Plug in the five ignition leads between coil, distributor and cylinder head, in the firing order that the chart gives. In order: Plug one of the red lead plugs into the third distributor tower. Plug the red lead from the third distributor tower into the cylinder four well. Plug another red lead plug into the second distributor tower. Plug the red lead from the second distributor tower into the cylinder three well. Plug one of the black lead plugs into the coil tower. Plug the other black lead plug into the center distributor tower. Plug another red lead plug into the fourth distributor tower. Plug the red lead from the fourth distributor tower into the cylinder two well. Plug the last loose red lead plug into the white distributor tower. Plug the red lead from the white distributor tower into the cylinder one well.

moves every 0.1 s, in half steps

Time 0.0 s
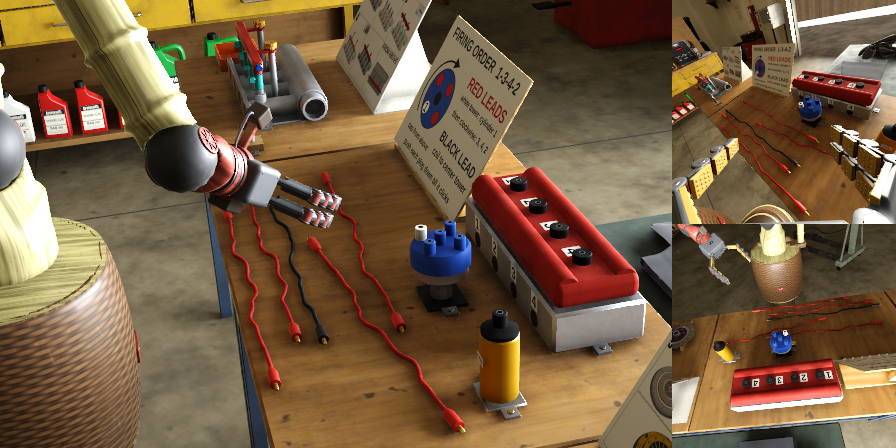C528 R472656586538555575580521444132e391541577

R497496502500500500460
R506508508494498499460
R519526518485494496460
R531546532468488494500
R542558539450482493500
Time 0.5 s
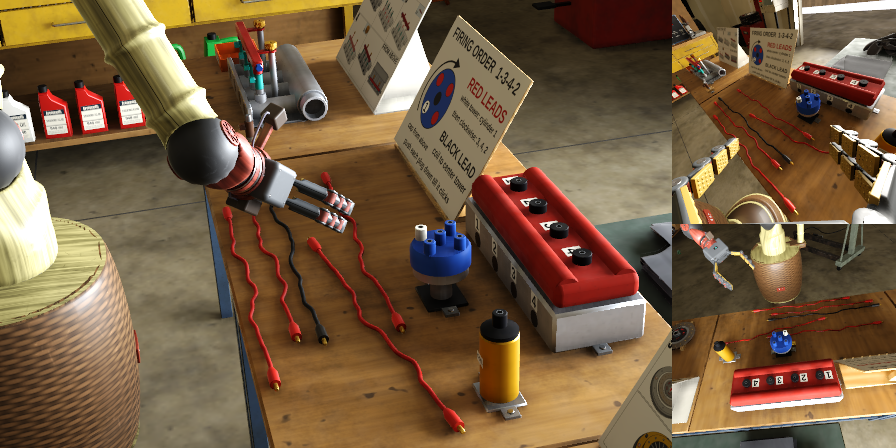C528 R477664591535564568584511447128e393541579

R545564543438476494460
R548568547434472495460
R549570545433470498460
R551570544434466499460
R550568543438464501460
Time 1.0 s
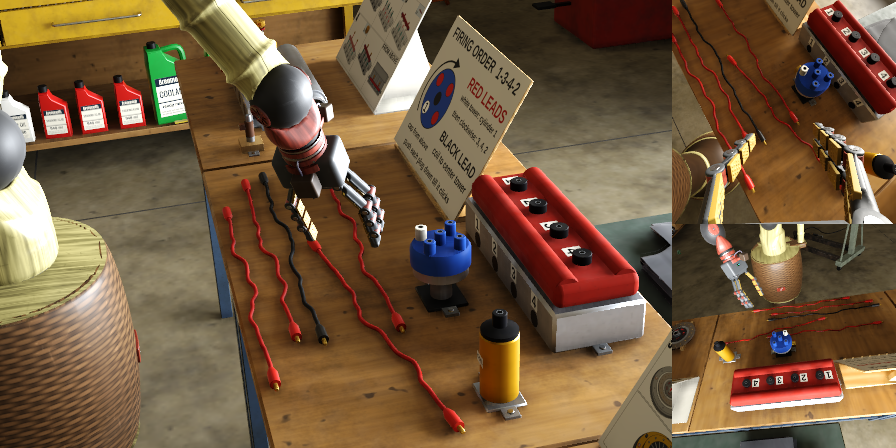C528 R490682602522592531595486473085e402542592

R547566542442464503460
R546566541446466508460
R543568540447464513460
R542572539448464514464
R539572535452468513500
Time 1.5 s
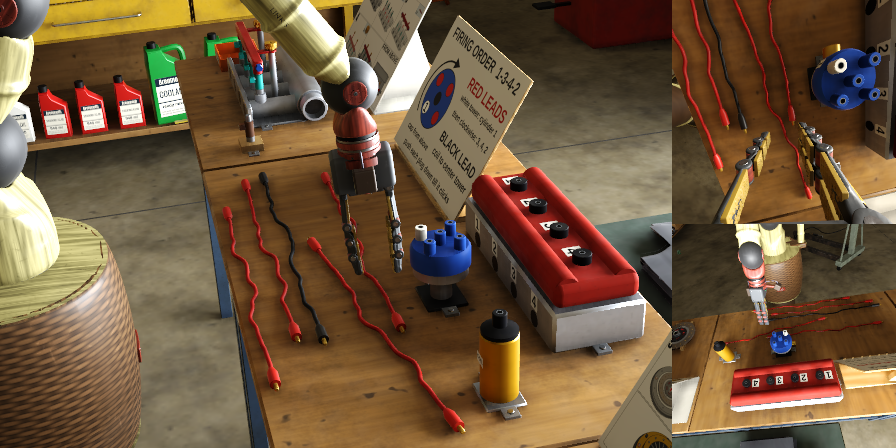C528 R502701613508599491599493510040e424552608

R534568529461474512500
R526558521476482508500
R517544512490492503500
R508522504497498500500
hold
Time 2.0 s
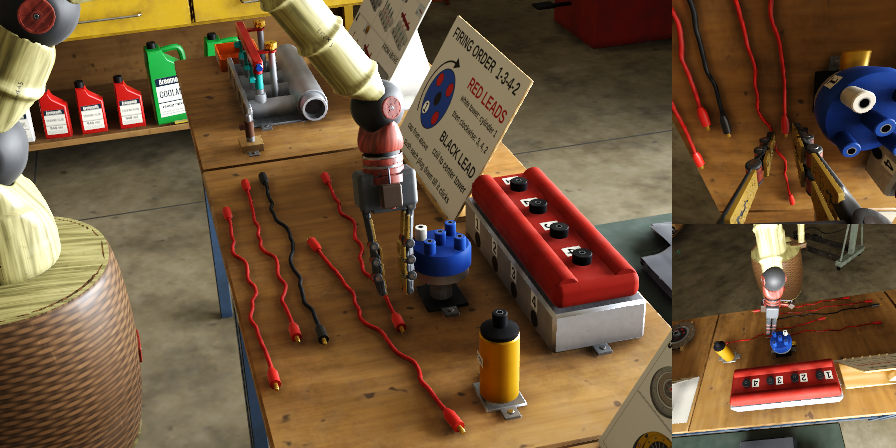C528 R507713617504597476598501521026e437565618

hold
hold
hold
hold
R498496497
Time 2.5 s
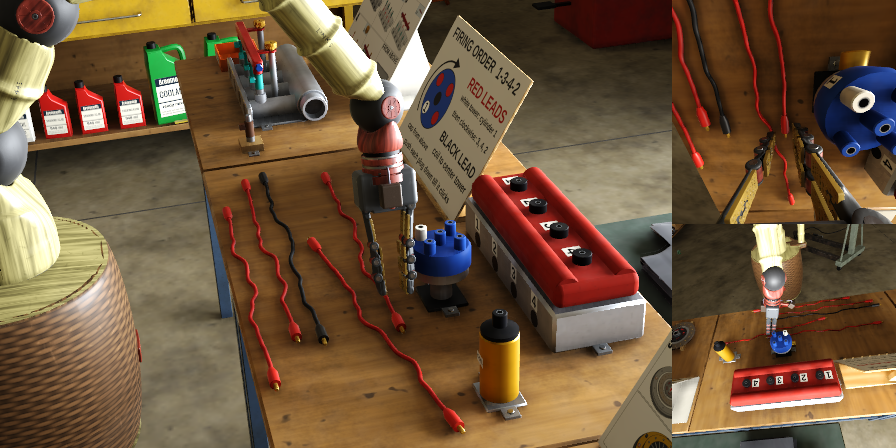C528 R507713617505597476598500521026e437566618

hold
hold
R499496498
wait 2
R499508498
R500524500
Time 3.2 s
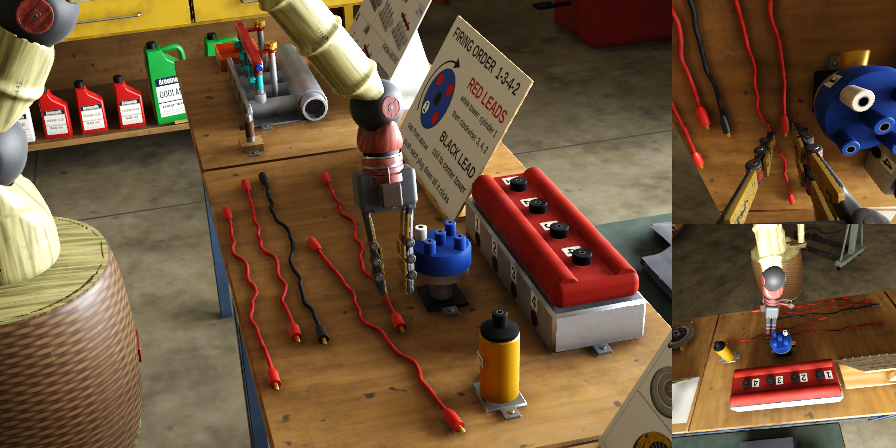C528 R507713617505597477598500521026e438566618

R500538500
R502542499
R500540497
R501534494502498499500
R498526494
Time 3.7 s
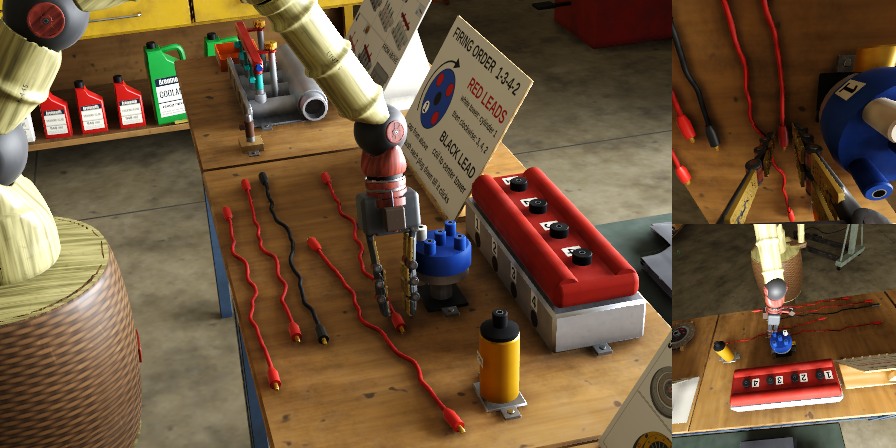C528 R508724617505597477598500521026e443573619

R498518494
R499508496
hold
hold
R499500498500500500473
hold
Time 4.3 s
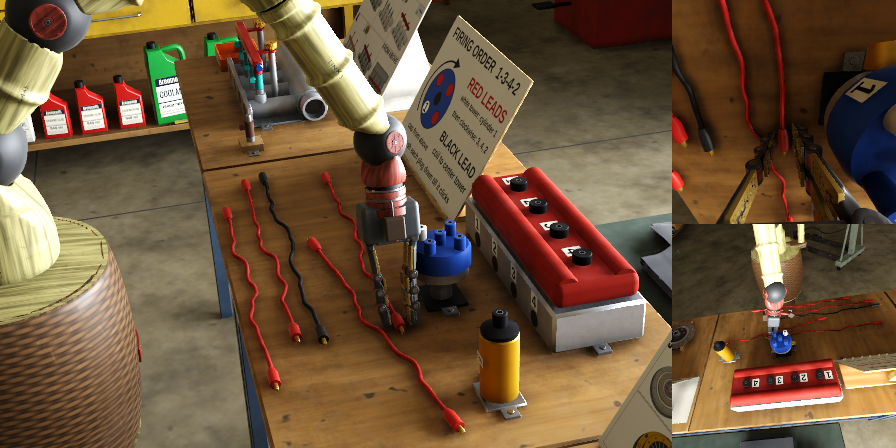C528 R508726617505597477598500522026e444574619

hold
hold
hold
hold
R496498498
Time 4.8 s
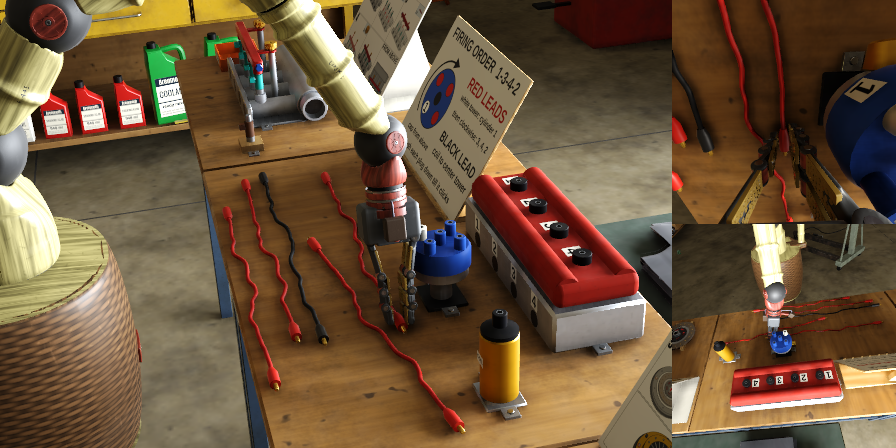C528 R508727617505597477598500522016e444574619

hold
hold
hold
R499478498
R499458498503502500500
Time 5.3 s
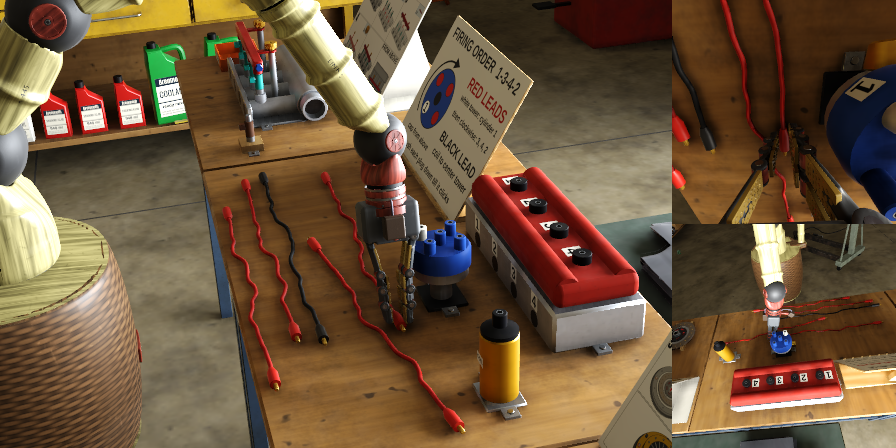C528 R508725617505597477598500522015e444574619

R502440499515506494500
R500438497530512487500
R504442495541516484500
R505448494545518483500
R509454496546518485500
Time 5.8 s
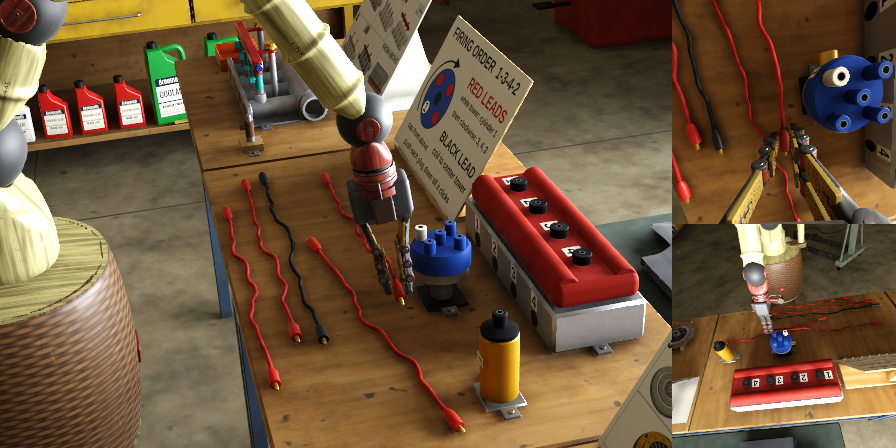C528 R508711616515599504599485508015e434561609

R511456494546518485500
R512458496548518487500
R510458497549518488500
R512456499552516489500
R513454500554516489500
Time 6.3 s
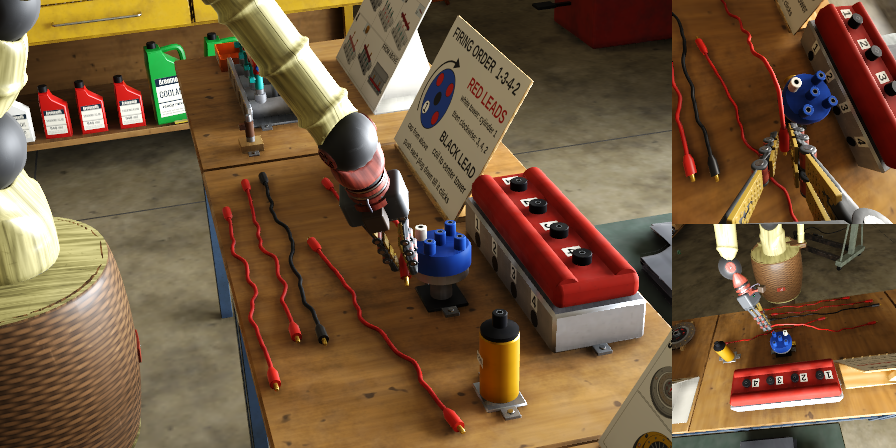C528 R511701616527587541596477485015e427559595

R517454502556516491500
R517456502554516492500
R520460503555514493500
R518462504556512495500
R521462504556512495500
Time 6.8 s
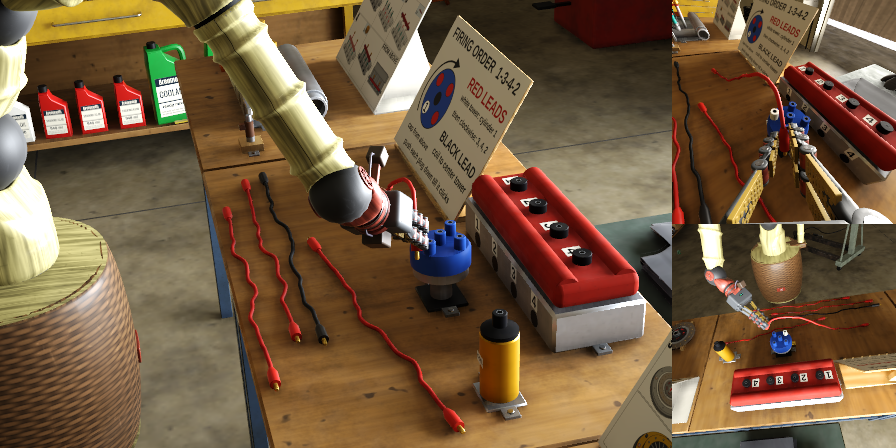C528 R516691617537559572592485464015e429565584

R523464508558510497500
R530466513556508498500
R538468517556506498500
R547474522542506499500
R553484527522504499500
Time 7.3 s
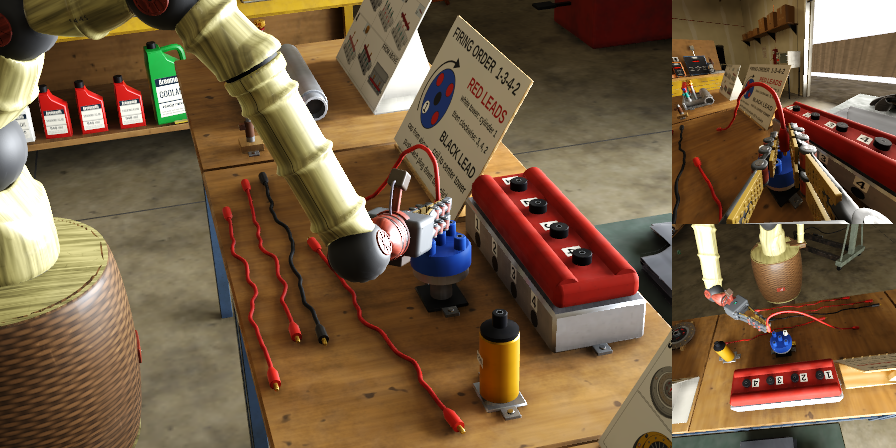C528 R526685621542525587590501456015e439580577

R550490530
R539498525502500499500
R524500515
hold
hold
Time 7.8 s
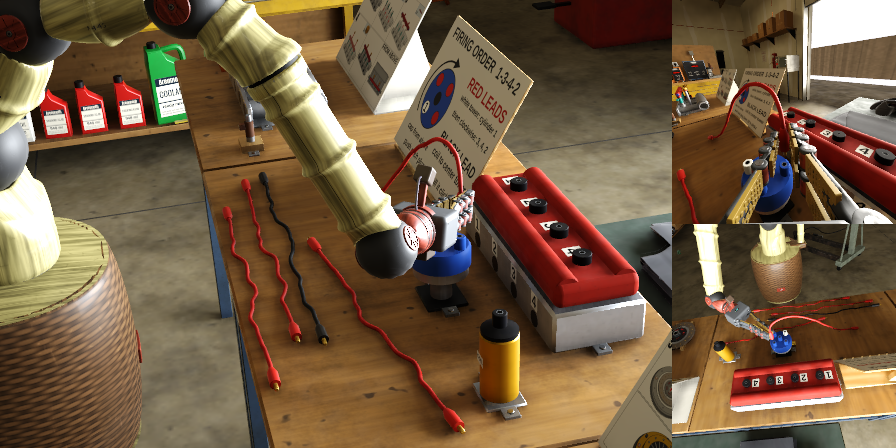C528 R533685625542523588590502456015e444584579

hold
Re492522506
R498498501
hold
hold
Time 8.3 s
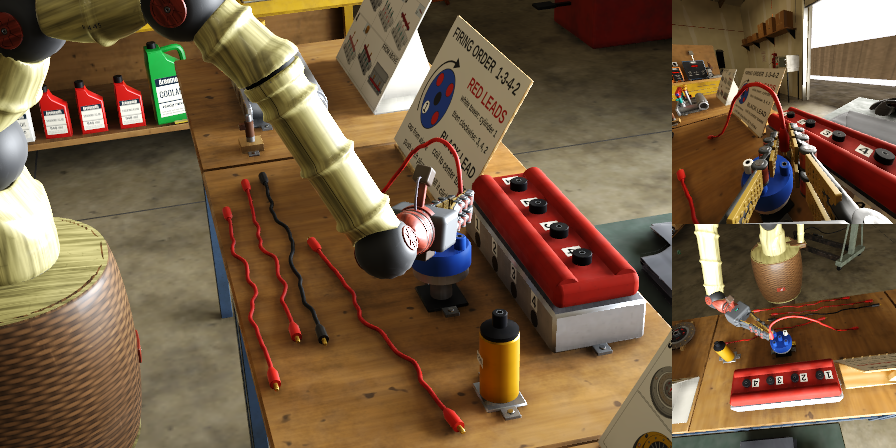C528 R533685625542523588590501456015e443584579

R496504505
R496510508
R496514508
R498512504
R497512502
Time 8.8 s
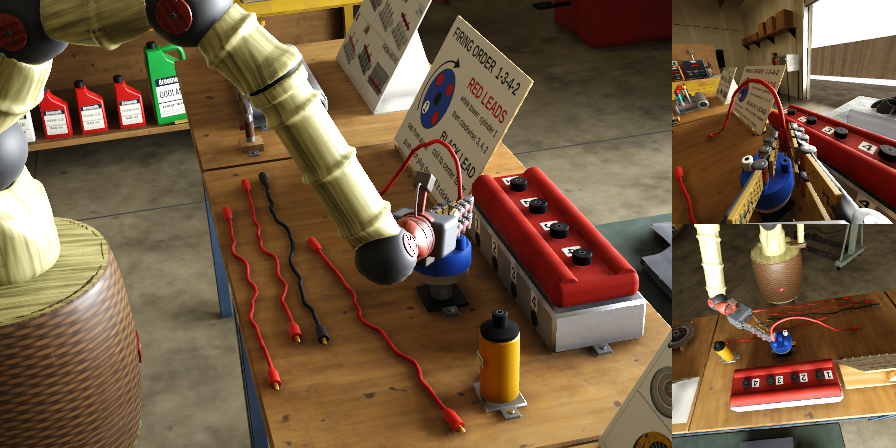C528 R533688626542523588590501456015e444586580

R496510501
R496508501
R497506500
R498506501
R497508502
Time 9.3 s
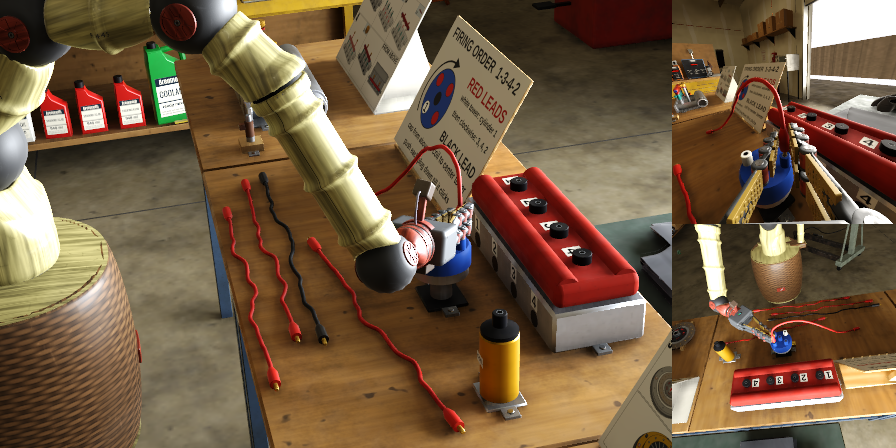C528 R533691626542523588590501456015e445589579

R497508502
R497508502
hold
hold
hold
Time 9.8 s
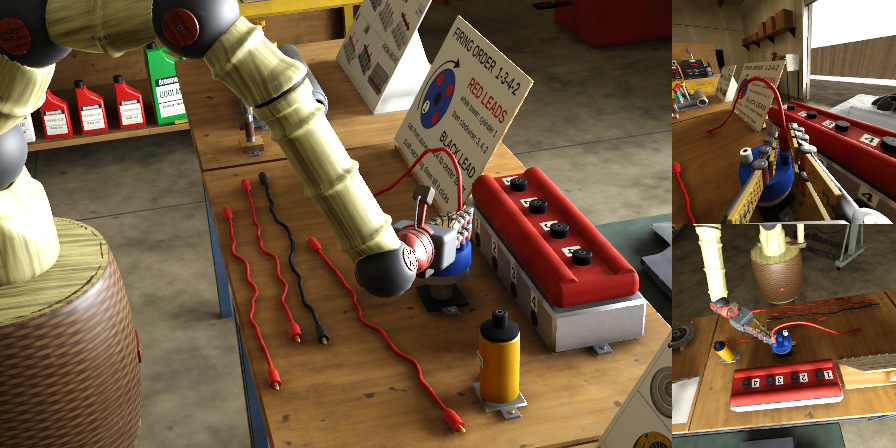C528 R533693626542523588590501456015e446590579

hold
R497506502
R497514502
R497520502
R497524502
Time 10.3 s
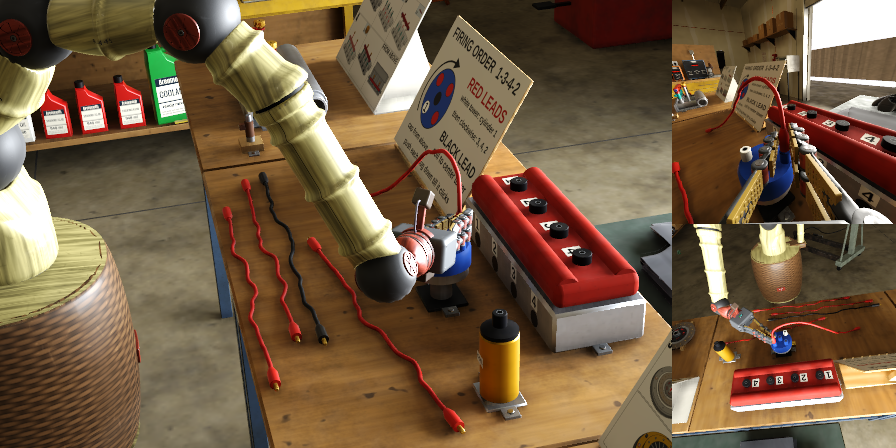C528 R533694626542522588590501456015e447592579

R498526504
R497524502
hold
R498522504495502504500
R498514504
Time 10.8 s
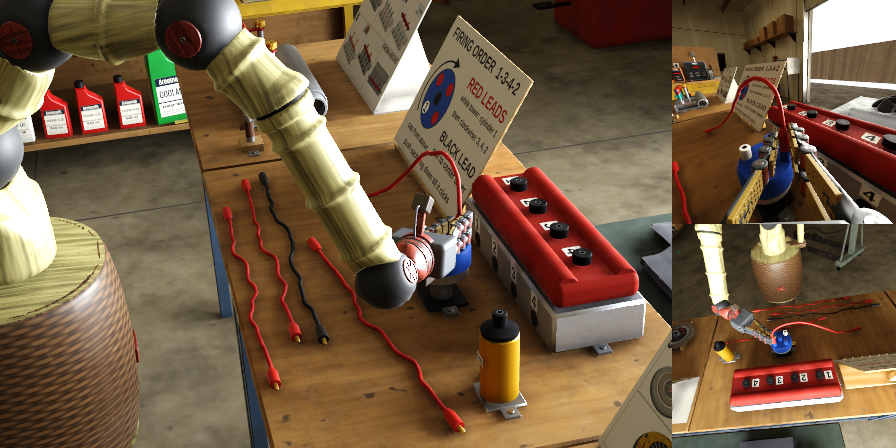C528 R533695626542520588590501456015e448594578

R498506504
R498498504
R498494504
R497494502
R497494502
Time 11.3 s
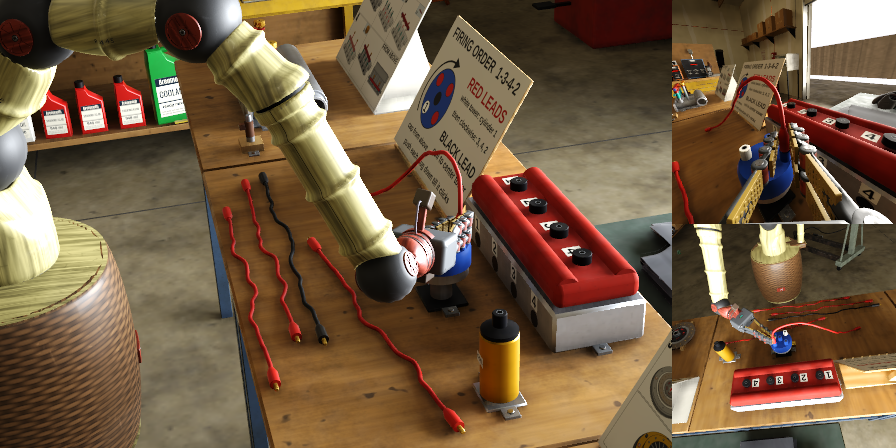C528 R533694626542523588590502456015e447592579

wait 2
R497496502
R497498502500500500511
hold
Re500516503
hold
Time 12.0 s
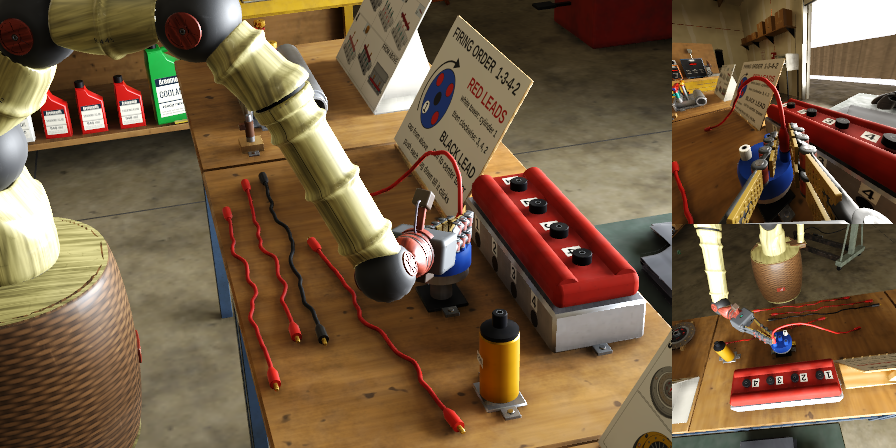C528 R533694626543523587590502456016e446591579

hold
hold
hold
hold
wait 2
R495496504
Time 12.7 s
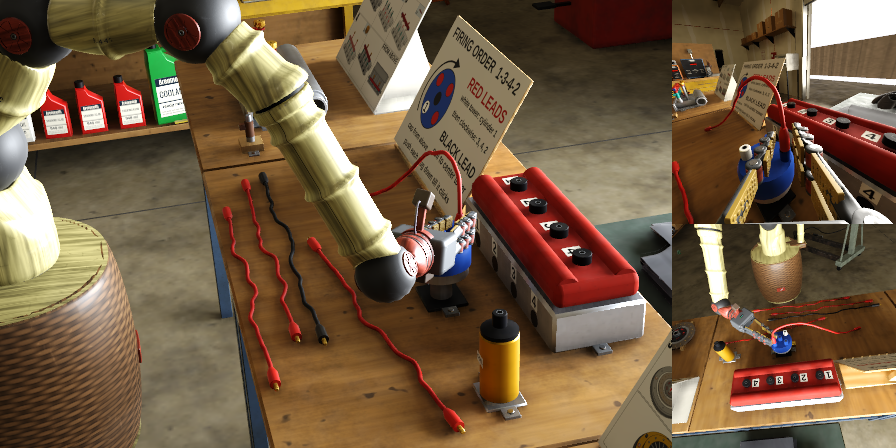C528 R533695626543523588590502456026e446592579

hold
hold
hold
R487490480
R473484458499500498500
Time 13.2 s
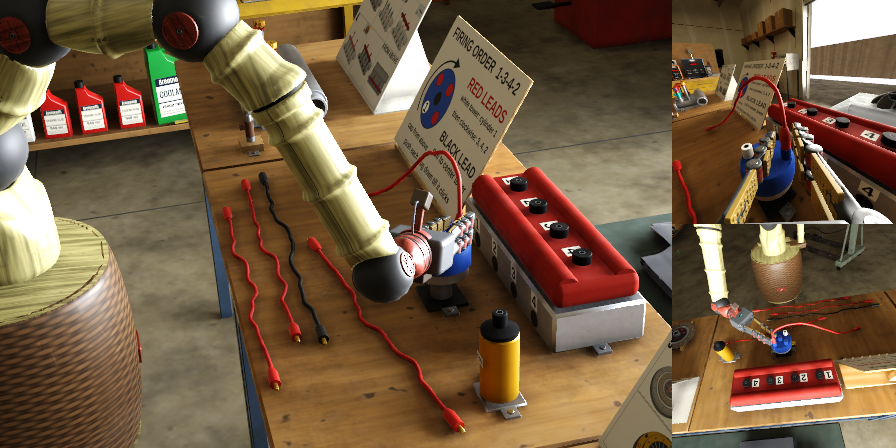C528 R531694624543523587590502456026e446591579

R455474444495498494500
R440466447489492488500
R427456473475484476500
R416450501464474465500
R417450523457468457500
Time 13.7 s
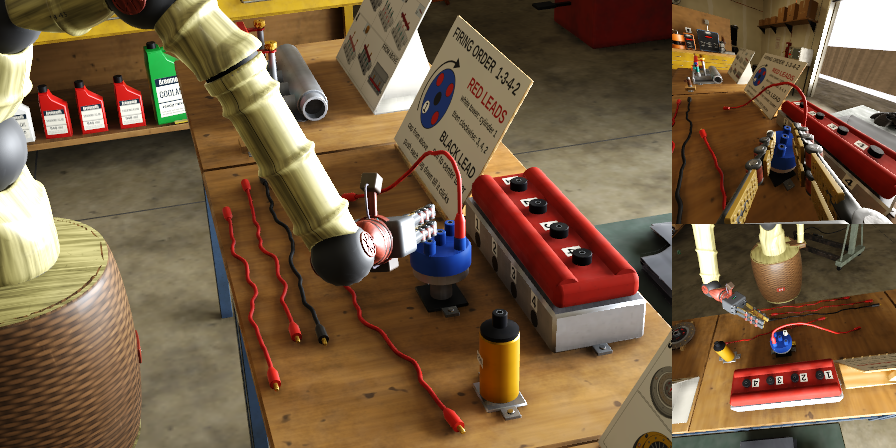C528 R514685616538532587592476469026e434578575

R422456529455462454500
R430460533456458455500
R433464538457456457500
R441468547461454459500
R443474558464450459500
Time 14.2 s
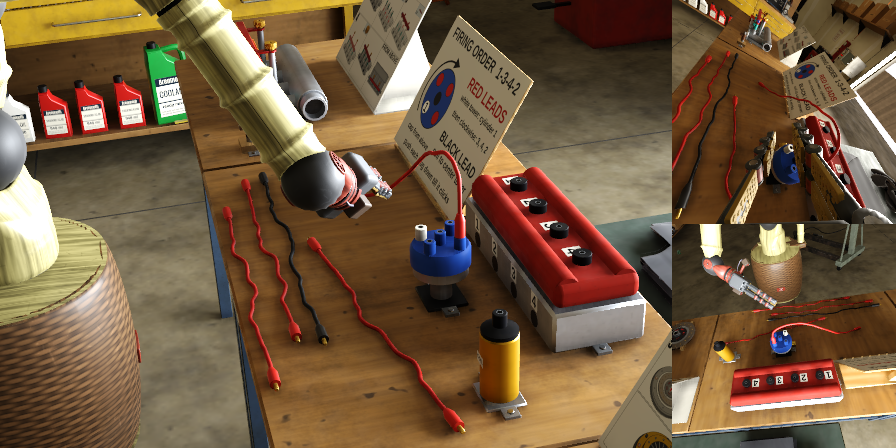C528 R498677625524551583577439516026e417562584

R449480566465448461500
R457488573467446462500
R467494575470444463500
R475500579471442464500
R482504579472440466500
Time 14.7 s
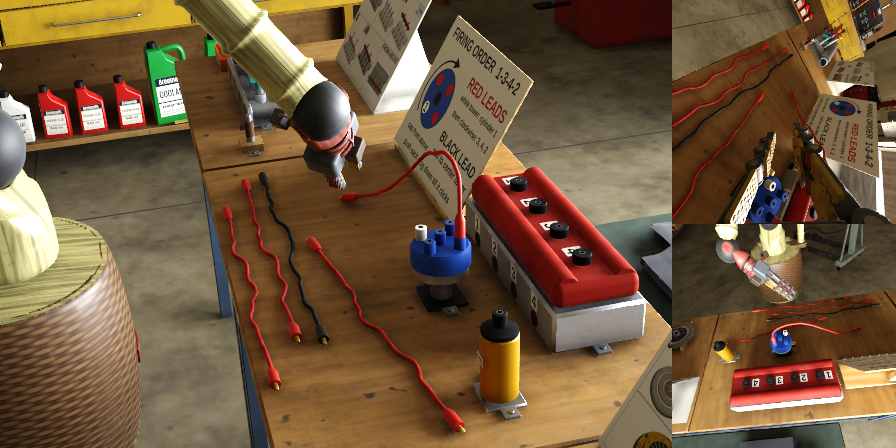C528 R489676644506569573535431563026e410556597

R487508580474440469500
R492510576476438471500
R495512576477438472500
R495512576478436474500
R495514576481436474500
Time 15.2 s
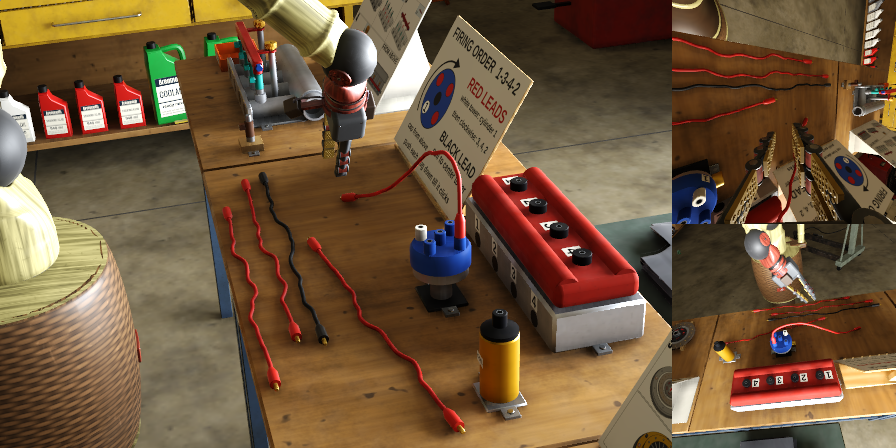C528 R487679665488583554477445580026e414557610

R497512575481436474500
R495514576482436476500
R495512576482436476500
R495514574482436479500
R494514572482436479500
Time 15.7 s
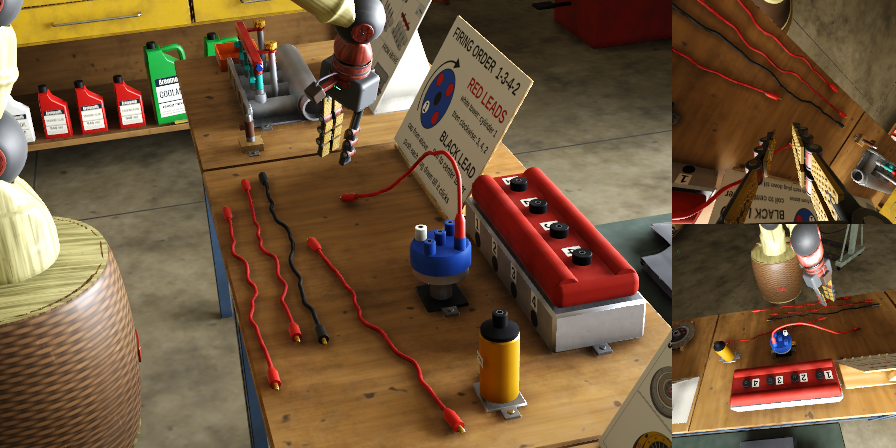C528 R486684685482594529426467559026e418561625

R493514570484434479500
R493516570484434479500
R493516570486434481500
R494520572486434481500
R495524569486432481500
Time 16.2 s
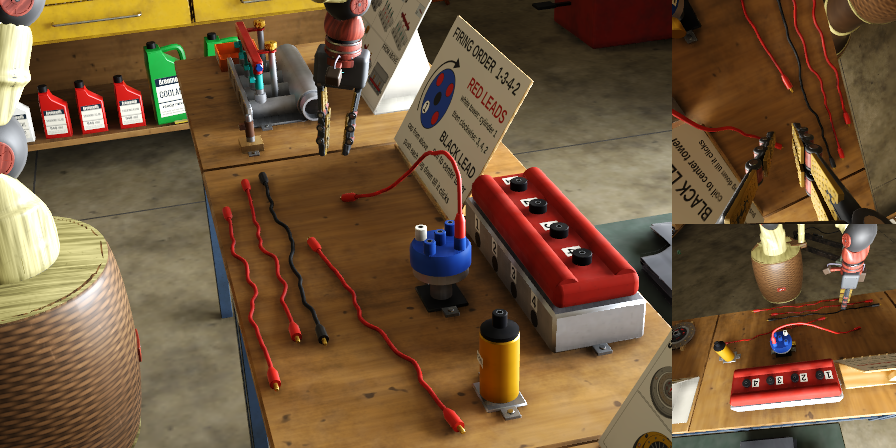C528 R485689704488599506401488508026e420568643

R498528567486432481500
R497532565487430482500
R498538564487432482500
R501544564488434484500
R503552560490442487500
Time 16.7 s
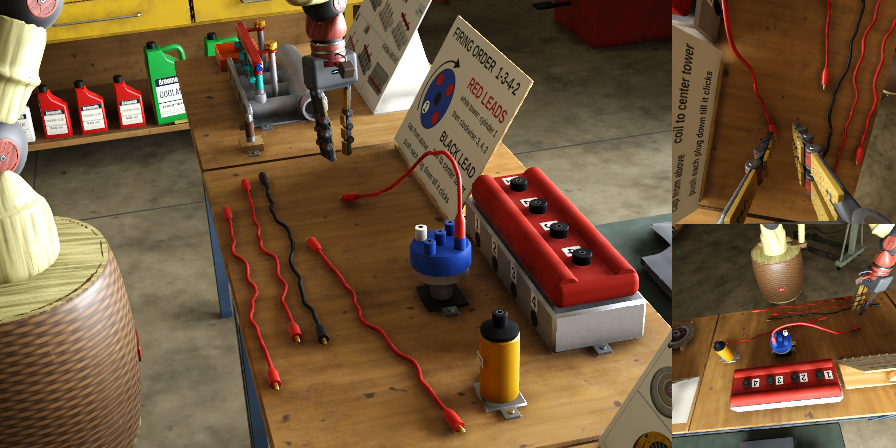C528 R485700721504599490413499451026e419578660

R505558554493454490500
R506552541495472494500
R507540530499488496500
R504520515502496499500
Re505526504
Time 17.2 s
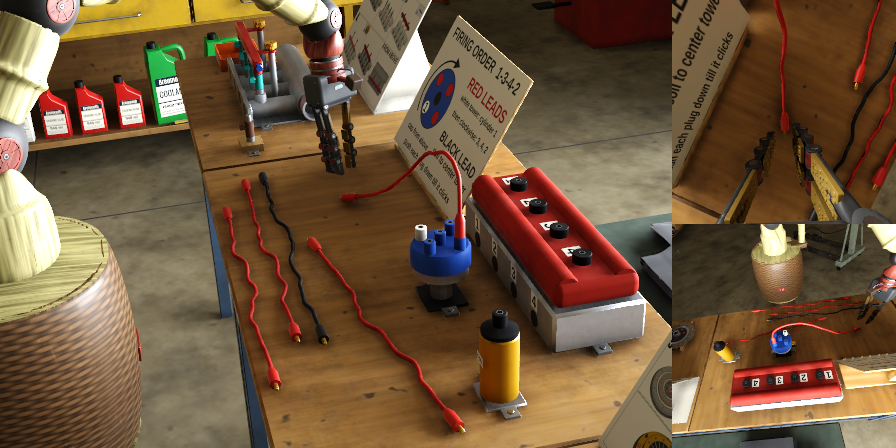C528 R487711730509599488423499436026e421589669

hold
hold
R504512489
R510528480
R512540476
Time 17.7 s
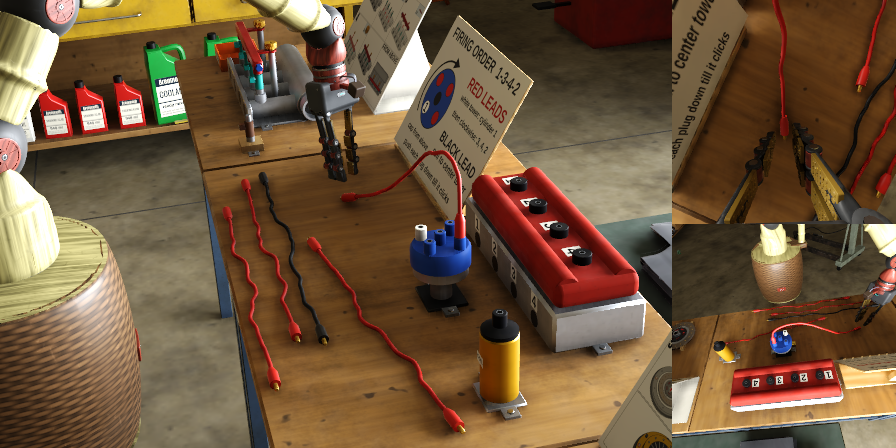C528 R488715728509599488423499436026e421591669

R512538479
R508536481
R505530486
R503522490
R501516494
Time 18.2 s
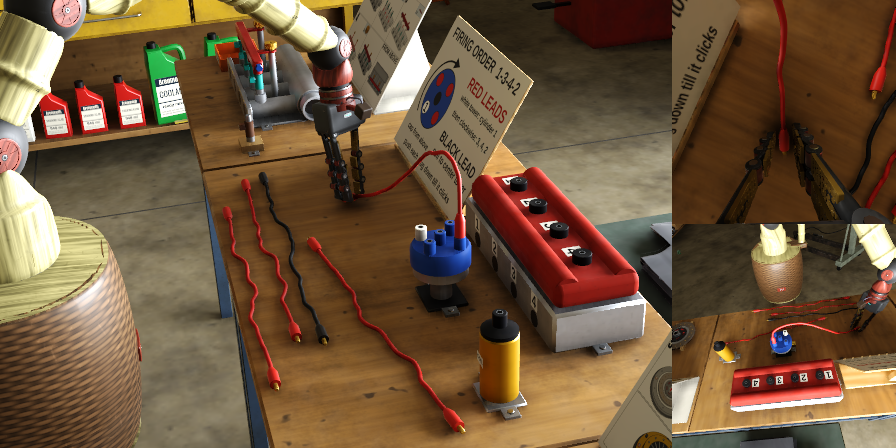C528 R491723725509599488423499436026e424596669

hold
hold
hold
R498496497500500500473
hold
hold
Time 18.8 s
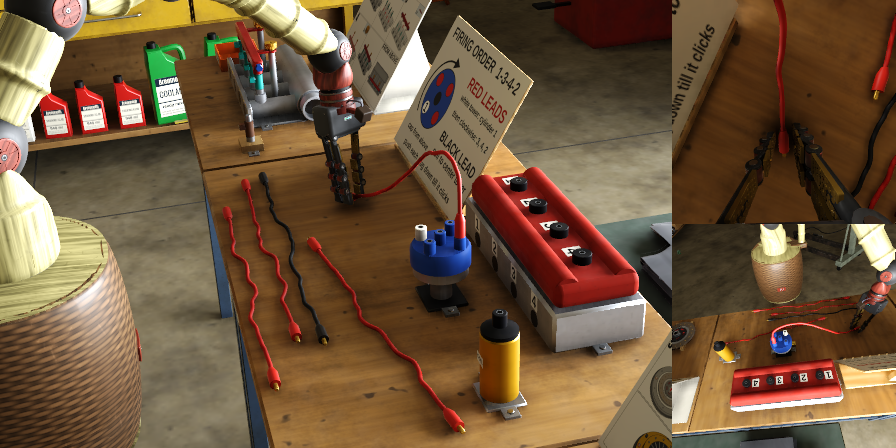C528 R491724725509599488423499436026e425597669

hold
hold
hold
hold
hold
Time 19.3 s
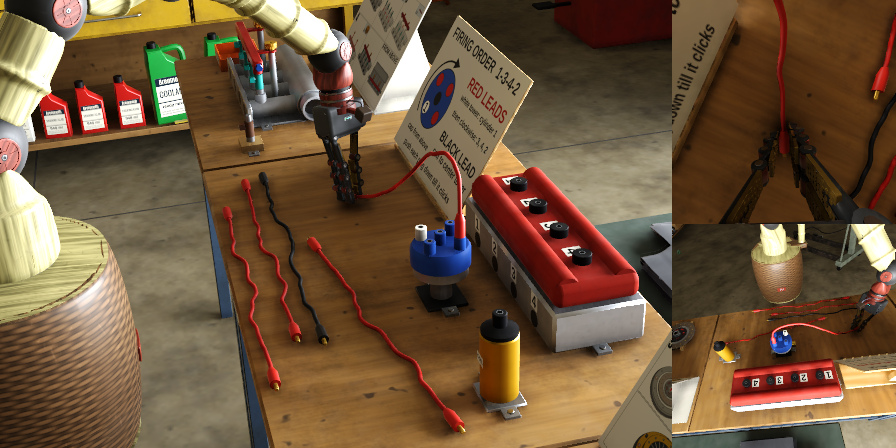C528 R491724725509599488423499436016e425597669

hold
hold
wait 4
R499496496
hold
R499496496
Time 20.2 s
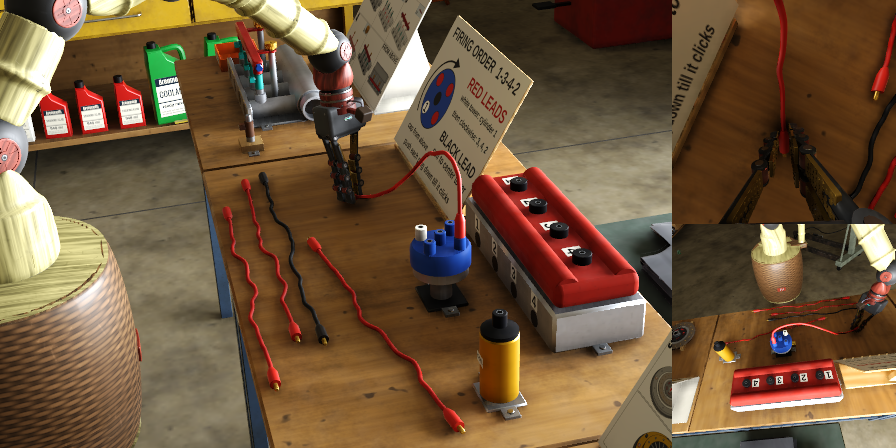C528 R491724724509599488423499436015e425596669

hold
hold
R499474496
R502452493
R512432483498500497500
R522428469492500493500
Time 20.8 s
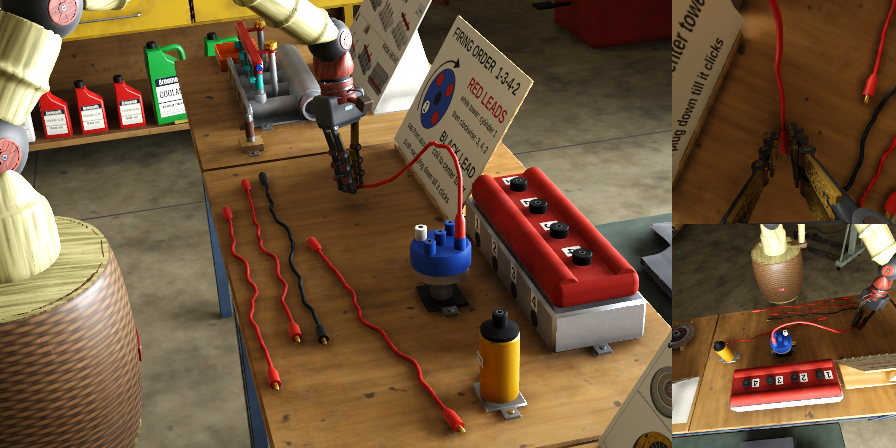C528 R492717723510599488423500436015e424592667

R539426448485500486500
R554428429477500482500
R566434418473500480500
R571440411470500477500
R571442409469500476500
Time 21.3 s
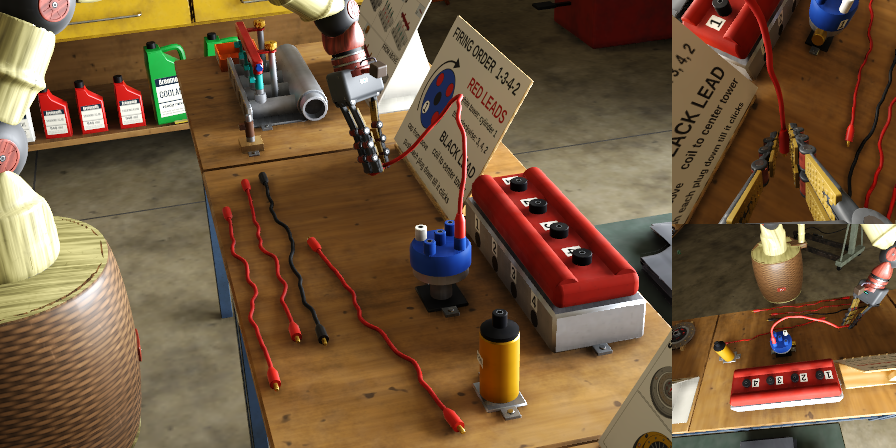C528 R506701706524592470423499436015e424585662

R573442407469500476500
R573442407469500476500
R573444407469500476500
R573446405468500474500
R574450402468500474500
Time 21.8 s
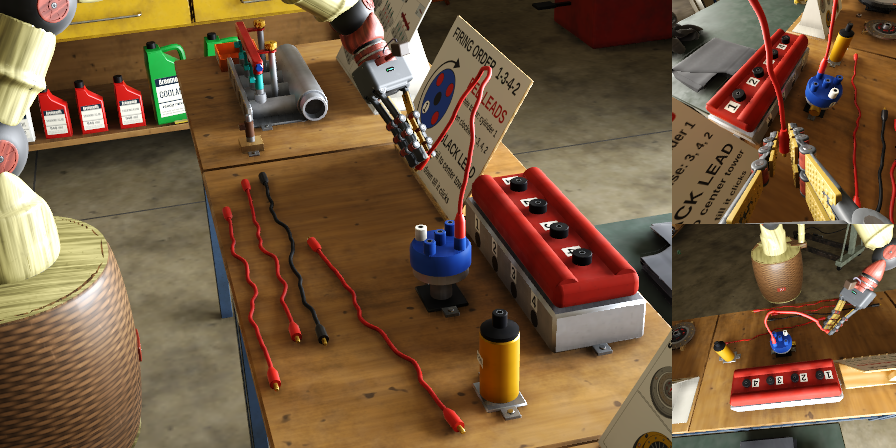C528 R525687683541575448423499436015e427584658

R574462399469500476500
R575472396469500476500
R574486392469500476500
R573494390469500476500
R573502387469498476500
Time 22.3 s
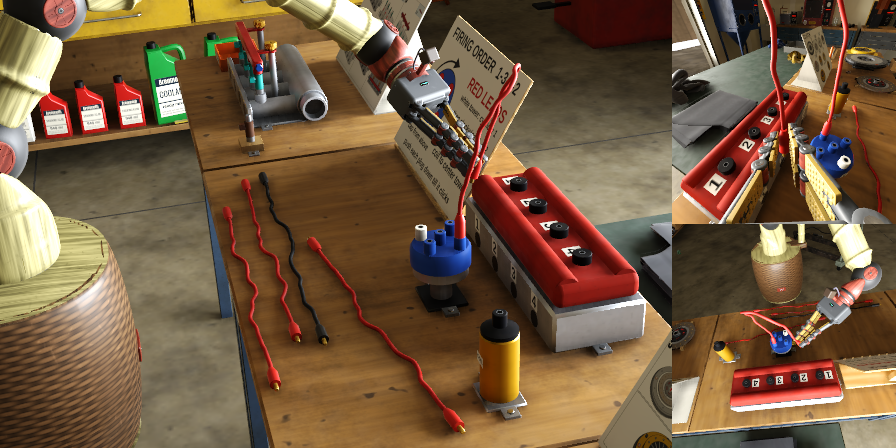C528 R544681657554550432422497437015e434590653

R573504387471498474500
R573508387472498476500
R575510391477498480500
R572512396485498486500
R566510405492498493500
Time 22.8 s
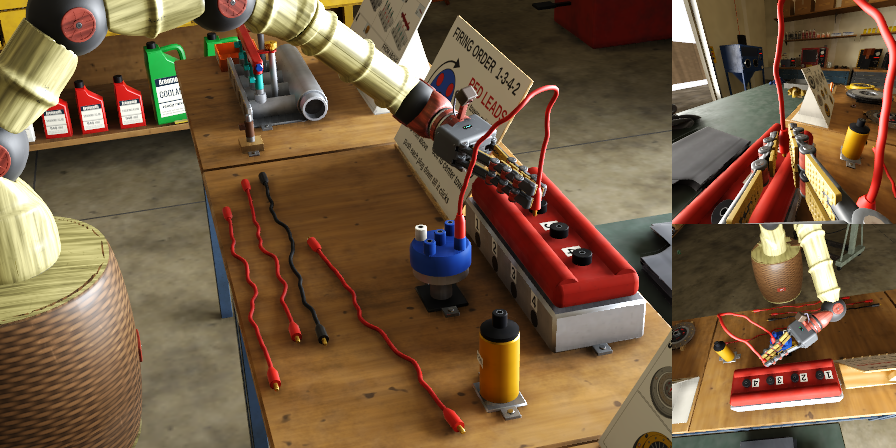C528 R564683630560525424422498437015e446603644

R556510418
R547508432
R536508448
R527504462
R513504478
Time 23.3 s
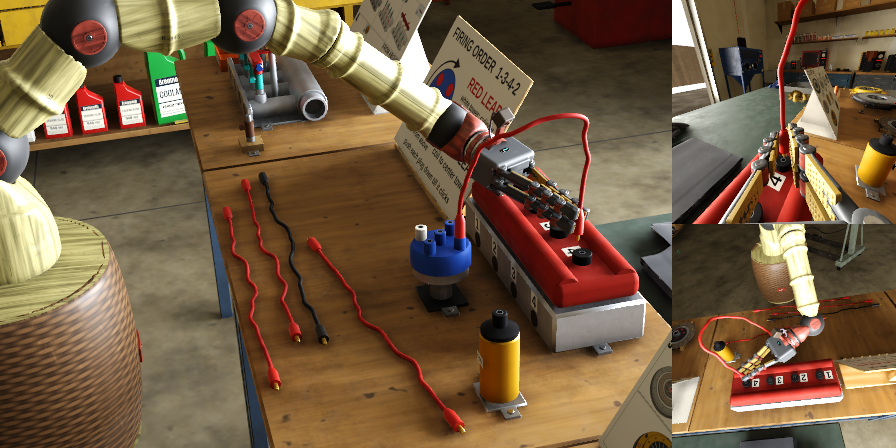C528 R576686615561523424422498437015e453609636

hold
Re498532501
Re500532500
hold
R498496497
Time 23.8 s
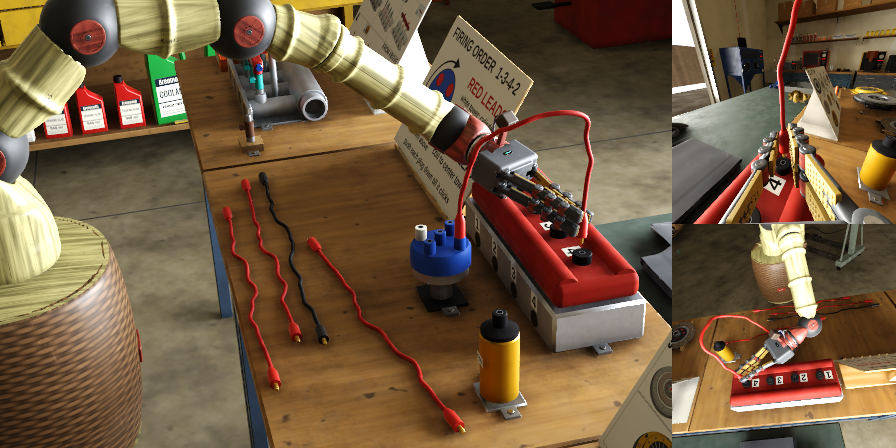C528 R576686614561523424422498437015e453610635

hold
hold
R500502497
R504508499
R504512499
R502510499
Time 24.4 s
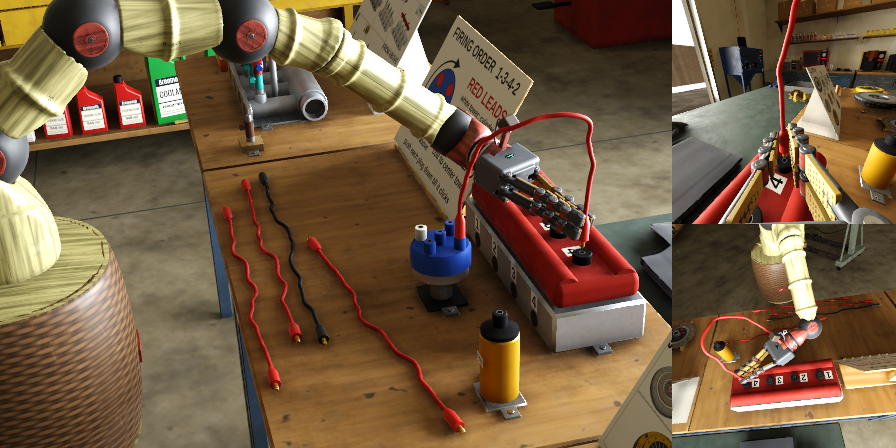C528 R577688614561523424422498437015e454612635

R498510497
R495508496
R496508498
R498508497
R499506498
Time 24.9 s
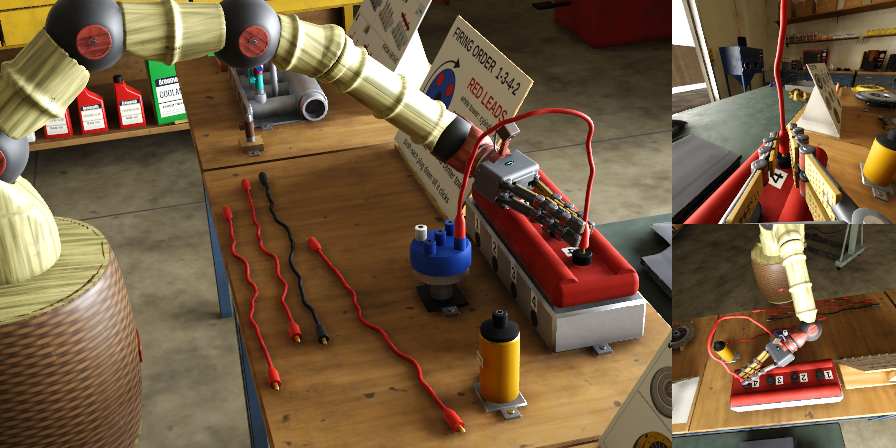C528 R577691614561523424422498437015e454615636

hold
hold
R498510497
R498518497
R498522497
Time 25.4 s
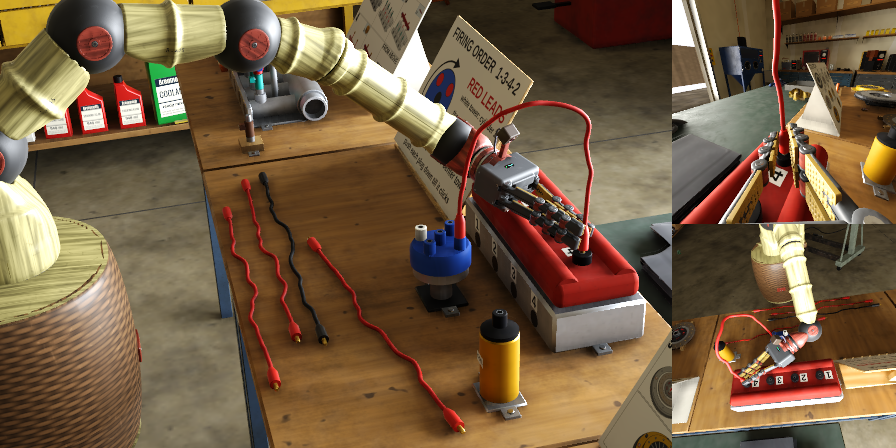C528 R577692614561522424422498437015e454616636

R498522497
R498526497
R498528497
R498522497
R498520497
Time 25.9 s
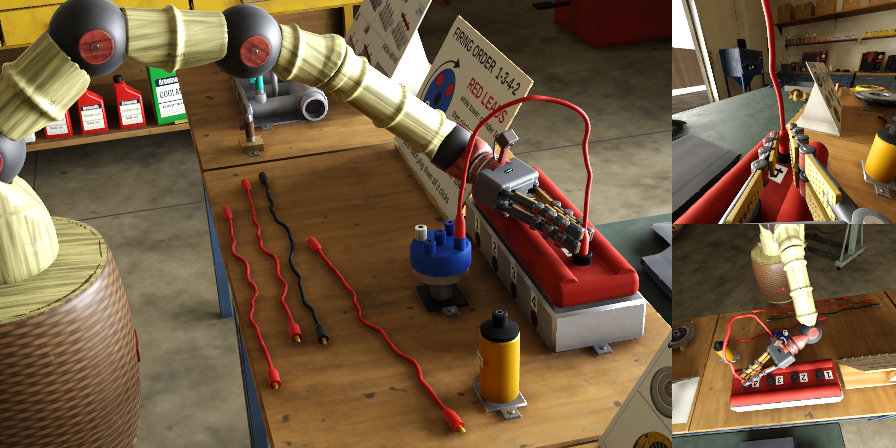C528 R577694614561521424422498437015e455619636

R498512497
R499504496
R498498497
R498492497
hold
